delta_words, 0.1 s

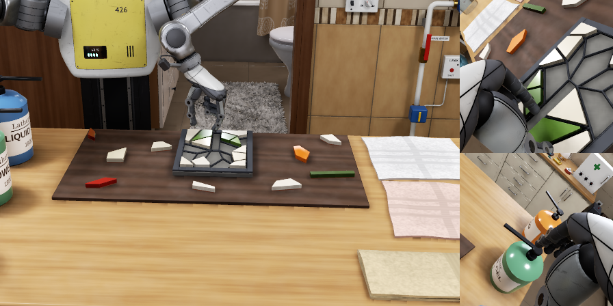R -525 412 1431, 0 100 0, 13 0 -99, 104, tips 9 -10 133, 25 112 135, 7 113 135, -11 113 131. L -57 666 1569, -13 99 4, -97 -14 22, 25, tips 14 -22 134, 16 -79 136, 6 -47 79, -11 -43 71. Base. Camera 733, 1 43 90, 100 -1 0

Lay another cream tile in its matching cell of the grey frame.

R right 0 L left 28 up 7 near 7 tipnear 1 cw 15 tipright 2 open 1t500501500i500499499m500500500r500500500 B500500500
